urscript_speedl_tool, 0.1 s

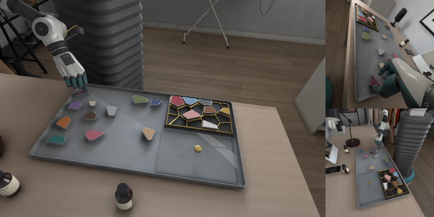R -293 496 611, -1 100 0, 72 1 -70, 19, tips 15 23 125, 15 70 125, 6 43 74, -10 40 66, -22 39 60. Base. Camera 544, 4 70 72, 100 -5 0

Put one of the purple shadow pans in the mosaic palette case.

speedl(in_tool([-0.002, 0.004, 0.001, 0.00, 0.00, 0.00]), a=5)
rq_move(204)
set_thumb([0.000, 0.000, 0.000])
set_index([0.000, 0.000, 0.000])
set_middle([0.000, 0.000, 0.000])
set_ring([0.000, 0.000, 0.000])
set_little([0.000, 0.000, 0.000])
set_base([0.000, 0.000, 0.00])
